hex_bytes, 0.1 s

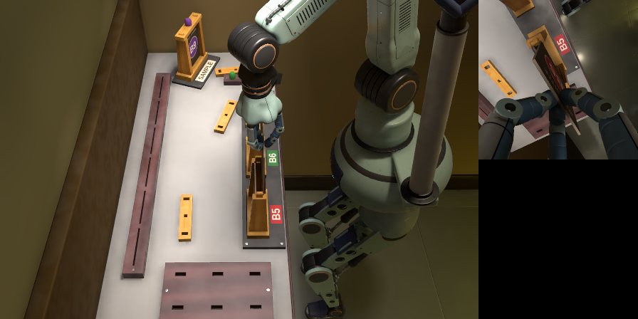R 46 801 754, 9 100 -2, 54 -7 -84, 1, tips 0 -8 147, 9 5 148, -7 3 146. Base. Camera 1095, 0 75 66, 100 1 0

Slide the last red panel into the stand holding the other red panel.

7FB7FA852800800800FFF800800800800800800800800800800800800
